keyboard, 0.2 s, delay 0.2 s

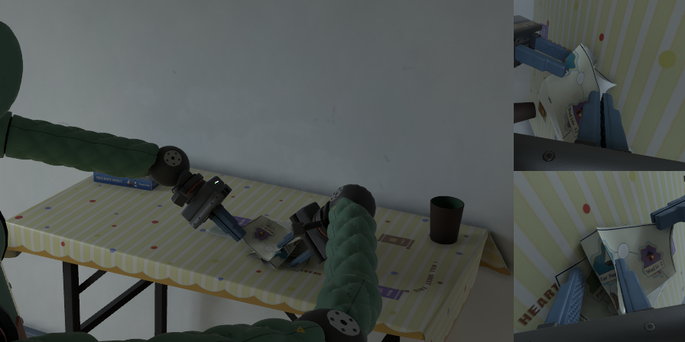R 78 810 1587, -54 71 45, -54 -71 45, 36. L -30 795 1643, 72 60 -35, -54 80 26, 2. Camera 839, 0 37 93, 100 -1 0

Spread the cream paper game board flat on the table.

L> a22 r15 w8 i1 e1 j2
